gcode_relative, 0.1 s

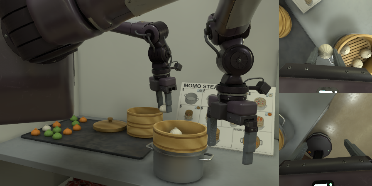R 473 -177 183, 0 0 -100, 0 -100 0, 110. L 512 217 200, 15 2 -99, 14 -99 0, 41. Base. Camera 61 -628 400, 37 92 -15, 93 -38 1

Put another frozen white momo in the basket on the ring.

T2 G91 G1 X6.6 Y-23.0 Z2.4 A-0.1 B-0.1 C-1.3 S31.5
